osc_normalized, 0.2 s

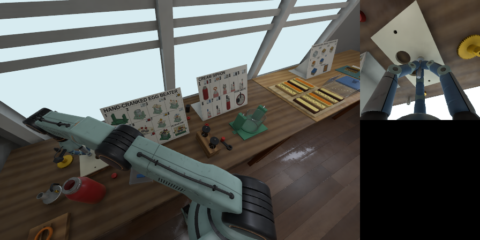R 495 502 80, 0 -1 -100, 81 58 -1, 3, tips 0 -9 147, 8 5 147, -8 5 146. Base. Head -25 50. Camera 39 178 666, 58 -27 -77, -42 -91 0

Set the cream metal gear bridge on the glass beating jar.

[-0.049, -0.018, 0.212, -0.050, -0.083, -0.037, 0.96, 0.000, 0.012, -0.006, -0.018, -0.013, -0.012, 0.018, -0.012, -0.019, 0.000, 0.000, 0.000, 0.000, 0.000]
